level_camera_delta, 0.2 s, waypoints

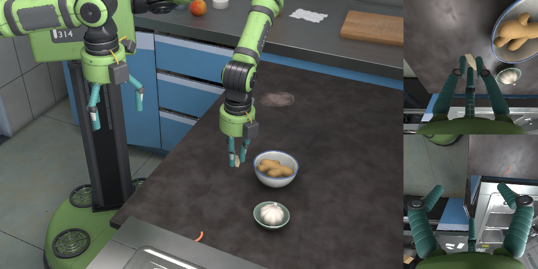R -188 528 805, 0 100 0, 98 0 18, 102. L 82 731 910, 0 100 0, 100 0 6, 22. Camera 811, 0 59 81, 100 0 0

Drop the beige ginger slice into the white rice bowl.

R500500500 L547482508500476500497
